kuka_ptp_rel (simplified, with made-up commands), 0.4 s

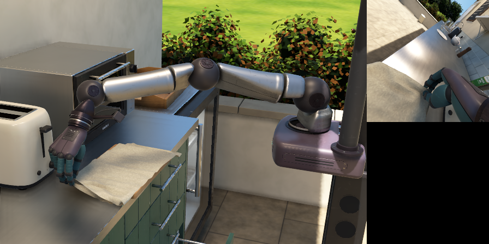R joints -22 80 59 27 -28 57 -55, 630 501 953, 6 6 -100, 2 100 6, 0, tips 16 43 122, 23 55 124, 6 53 124, -10 43 56, -22 42 51. Torso joints 700. Camera 30 1467 1535, 27 -90 -35, -95 -30 3

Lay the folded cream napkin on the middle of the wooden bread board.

PTP_REL {A1 0.93, A2 1.27, A3 0.78, A4 1.11, A5 0.83, A6 -1.86, A7 -1.58}
